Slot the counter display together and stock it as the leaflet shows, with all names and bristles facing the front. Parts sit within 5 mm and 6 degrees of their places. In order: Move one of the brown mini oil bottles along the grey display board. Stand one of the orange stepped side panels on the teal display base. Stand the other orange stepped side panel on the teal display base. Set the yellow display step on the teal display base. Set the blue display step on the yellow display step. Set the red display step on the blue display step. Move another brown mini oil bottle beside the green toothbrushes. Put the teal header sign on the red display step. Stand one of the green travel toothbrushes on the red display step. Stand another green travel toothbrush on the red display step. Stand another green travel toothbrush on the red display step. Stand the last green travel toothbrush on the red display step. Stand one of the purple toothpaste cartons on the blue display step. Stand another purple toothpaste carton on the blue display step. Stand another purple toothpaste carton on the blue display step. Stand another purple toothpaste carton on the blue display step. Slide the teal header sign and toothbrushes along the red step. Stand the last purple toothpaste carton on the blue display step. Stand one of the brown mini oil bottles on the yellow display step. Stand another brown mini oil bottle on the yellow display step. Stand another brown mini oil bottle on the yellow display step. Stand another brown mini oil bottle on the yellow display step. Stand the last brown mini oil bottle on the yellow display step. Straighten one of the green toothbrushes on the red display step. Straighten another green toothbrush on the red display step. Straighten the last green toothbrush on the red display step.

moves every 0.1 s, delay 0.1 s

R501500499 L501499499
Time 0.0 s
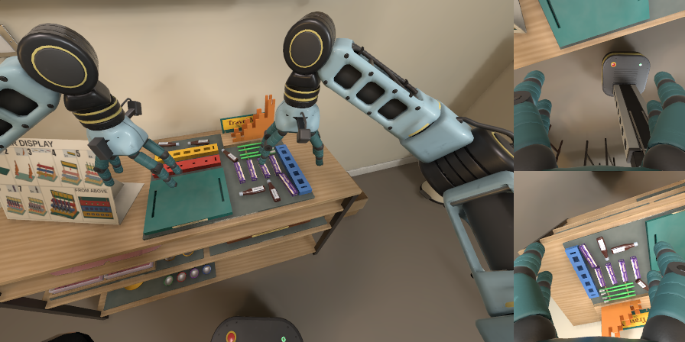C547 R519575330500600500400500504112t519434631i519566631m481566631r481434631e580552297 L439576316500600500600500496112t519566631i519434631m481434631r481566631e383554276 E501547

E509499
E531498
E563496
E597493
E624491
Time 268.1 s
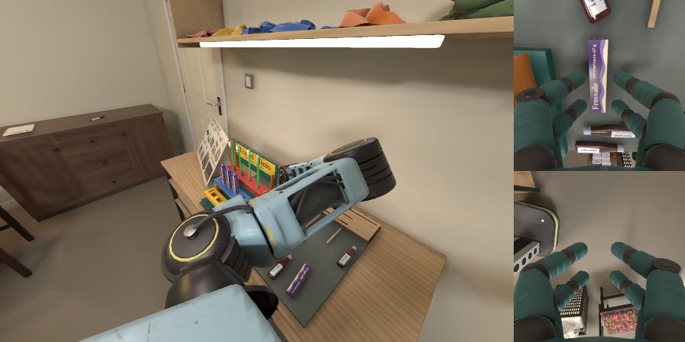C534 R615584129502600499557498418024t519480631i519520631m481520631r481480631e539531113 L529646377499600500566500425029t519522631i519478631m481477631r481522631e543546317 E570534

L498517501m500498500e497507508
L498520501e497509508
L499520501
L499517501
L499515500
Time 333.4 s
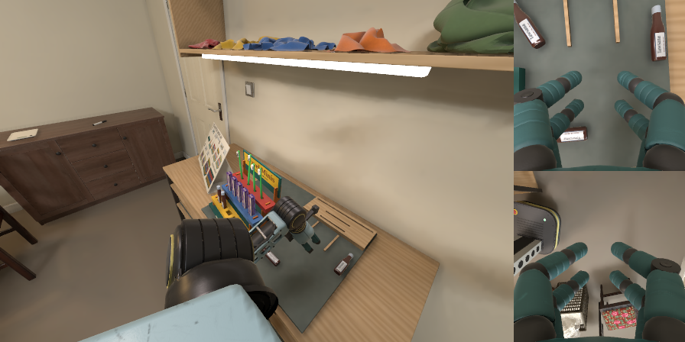C534 R615584129502600499557498418024t519480631i519520631m481520631r481480631e539531113 L544643351534591525557501418037t519526631i519474631m481474631r481526631e463623298 E570534

L563516490486498517500
L562518490486497517500
L559520490487497515500
L553522489488496513500
L542521490491496509500
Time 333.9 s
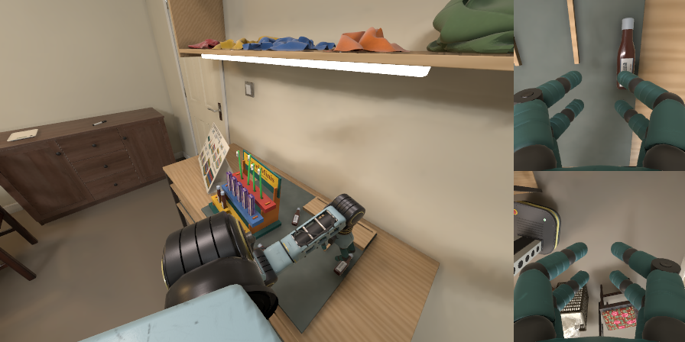C534 R615584129502600499557498418024t519480631i519520631m481520631r481480631e539531113 L570652346507599507560501420037t519526631i519474631m481474631r481526631e497621311 E570534

L531517491494497506500
L517511493496498502500
hold
hold
hold
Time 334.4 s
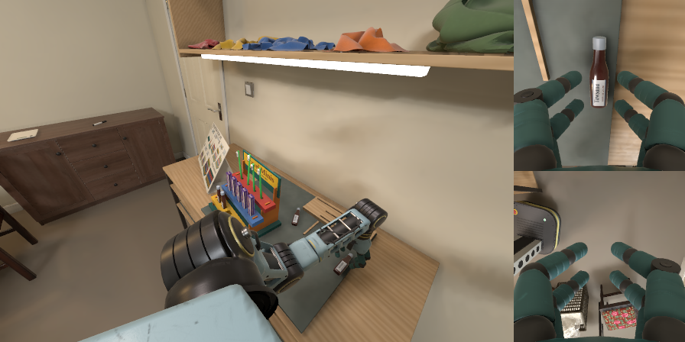C534 R615584129502600499557498418024t519480631i519520631m481520631r481480631e539531113 L580657343499600500563501423037t519526631i519474631m481474631r481526631e512615312 E570534

hold
hold
hold
L499509501
L498517501
L498521501501500499500
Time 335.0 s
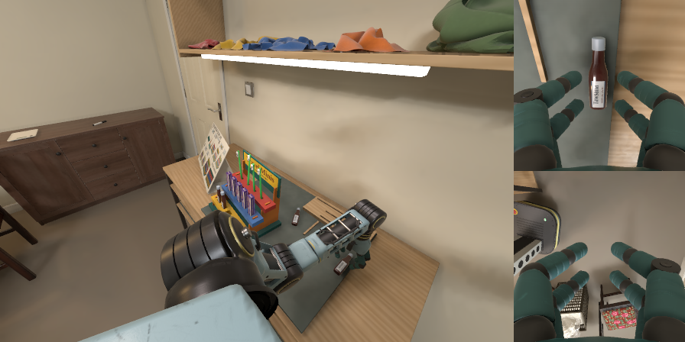C534 R615584129502600499557498418024t519480631i519520631m481520631r481480631e539531113 L581659343499600499563500423037t519526631i519474631m481474631r481526631e512615311 E570534

L498519500
L498517500
L498515500500500500500
hold
L499504500
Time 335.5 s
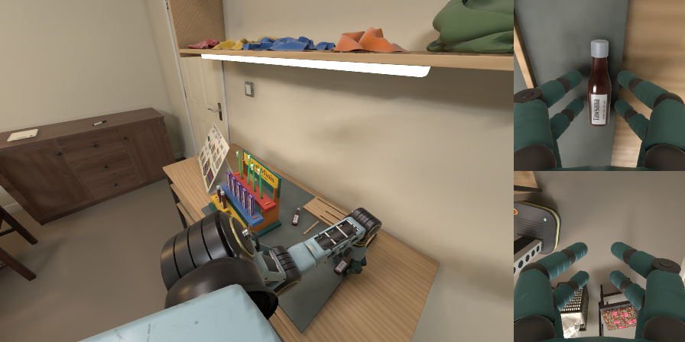C534 R615584129502600499557498418024t519480631i519520631m481520631r481480631e539531113 L580667343500600500563500423037t519526631i519474631m481474631r481526631e511616310 E570534

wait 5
L498500500i500500499
hold
Lm500500499
hold
L499500501
Lt500494499i500505500m500504500r500495500
Li500509500m500509500
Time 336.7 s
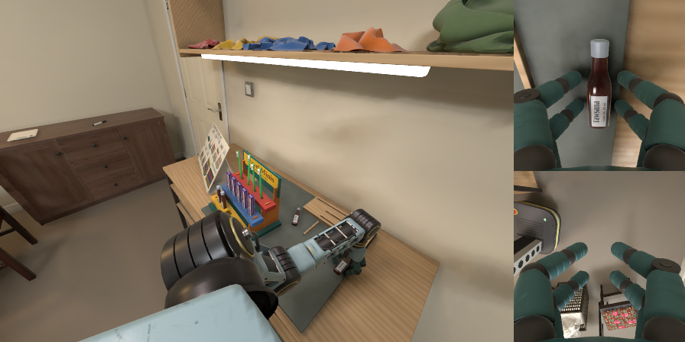C534 R615584129502600499557498418024t519480631i519520631m481520631r481480631e539531113 L580668343500600500563500423037t519526631i519474630m481474630r481526631e511617310 E570534

Lt500494500i500506501
Lt499500500m500504500r500500501
Lt500499500m500500501r500499500
Lt500490496i500514495m500513495r500484495
Lt500480492i500528486m500527487r500469486
